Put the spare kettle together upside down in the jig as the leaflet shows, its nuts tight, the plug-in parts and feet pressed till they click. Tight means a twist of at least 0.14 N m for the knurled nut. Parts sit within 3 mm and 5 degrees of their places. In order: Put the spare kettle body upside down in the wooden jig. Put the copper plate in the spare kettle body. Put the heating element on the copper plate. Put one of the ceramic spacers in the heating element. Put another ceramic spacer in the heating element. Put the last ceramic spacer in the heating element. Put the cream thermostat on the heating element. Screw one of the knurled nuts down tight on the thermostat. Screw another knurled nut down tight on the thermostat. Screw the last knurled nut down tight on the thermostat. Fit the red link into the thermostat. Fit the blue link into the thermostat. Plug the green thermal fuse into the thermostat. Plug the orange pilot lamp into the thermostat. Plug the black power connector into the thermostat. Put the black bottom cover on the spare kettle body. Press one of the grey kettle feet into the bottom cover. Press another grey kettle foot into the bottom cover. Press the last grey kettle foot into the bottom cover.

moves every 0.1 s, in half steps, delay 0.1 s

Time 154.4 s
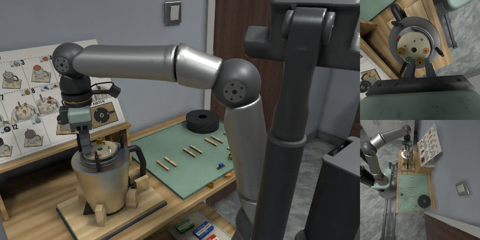C527 R440602403500600500548500412024e528551384

R500498500500388500500
R500498500500388500500
R500500500500388500500
R500500500500390500500
R500500500500388500500
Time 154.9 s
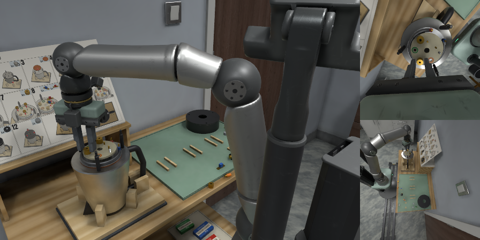C527 R440602403500600500599500511023e529551384

R500500500500388500500
R500500500500390500500
R500500500502390501500
R500500500502388501500e500500494
R502500501501388498500
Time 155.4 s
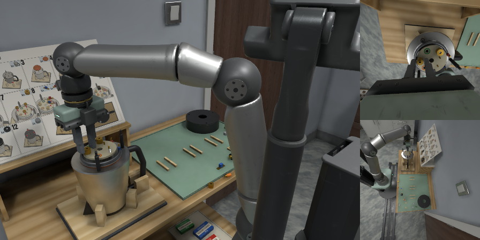C527 R440602403499600500537500593023e529550384

R500500500501390498500
R500500503500390500500
R498500499500388500500
R500500500500388500500
R500500500502388501500
